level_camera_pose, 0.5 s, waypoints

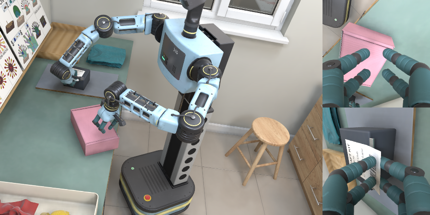R -301 1064 1398, 10 70 70, -10 71 -70, 0, tips 19 -7 130, 19 6 130, -19 6 130, -19 -7 130. L -73 958 962, -15 98 14, -68 0 -73, 18, tips 19 17 131, 19 -17 131, -19 -17 131, -19 17 131. Base. Camera 1960, 11 64 76, 98 -18 0
R425766599510570570490571430000t500500500i500500500m500500500r500500500 L482739491485598514432500427018t500500500i500500500m500500500r500500500 B500500500

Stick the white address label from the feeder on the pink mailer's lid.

R424753596510571570490571430000t500510495i500485492m500483490r500518491 L482739491485598515432500427018
